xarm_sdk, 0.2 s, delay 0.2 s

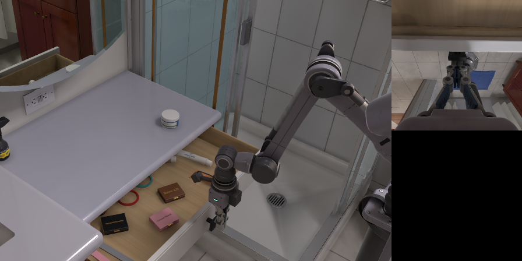R 405 130 58, -5 -1 -100, 0 -100 1, 0. Camera -16 956 1057, 43 -68 -60, -81 -58 7
arm.set_servo_cartesian([405.3, 129.8, 57.9, 179.2, 2.7, -0.3])
arm.set_gripper_position(0)

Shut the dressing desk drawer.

arm.set_servo_cartesian([410.4, 129.5, 57.9, 179.2, 2.8, -0.3])
